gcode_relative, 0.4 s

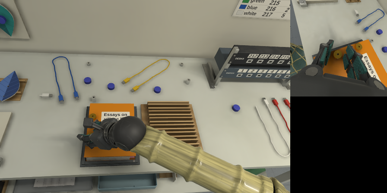R 477 209 886, -8 65 -76, 99 12 0, 40. Camera 306 -67 1522, 53 29 -80, 60 -79 11

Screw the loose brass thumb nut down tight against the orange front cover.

G91 G1 X0.4 Y-0.4 Z-1.8 A-14.6 B-1.5 C0.1 S40.5
